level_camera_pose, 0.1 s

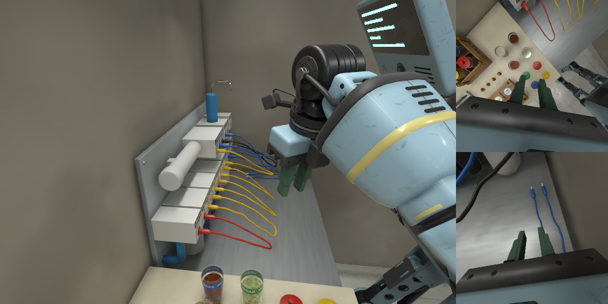R 283 582 1242, -64 76 10, 15 0 99, 25. L 108 235 404, -11 97 23, 90 0 44, 26. Base. Camera 693, -1 38 93, 100 3 0
R571645560436576510515500599025 L527559351489597523590500544026 B500500500

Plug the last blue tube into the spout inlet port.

R567655564435575510515500599025
